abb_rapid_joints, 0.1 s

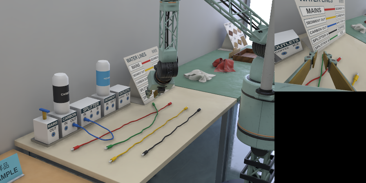R joints -49 50 131 93 -50 2, 581 246 86, 54 -54 -65, -71 -71 -1, 29. Torso joints 165. Camera -370 1886 748, 51 -80 -32, -84 -55 2
MoveAbsJ [-49.4,50.1,131.0,93.0,-49.8,2.1], vmax, fine, tool0;
g_MoveTo 28.6;
Set_torso [165.2];

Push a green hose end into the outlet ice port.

MoveAbsJ [-48.2,51.1,130.9,94.6,-50.0,2.5], vmax, fine, tool0;
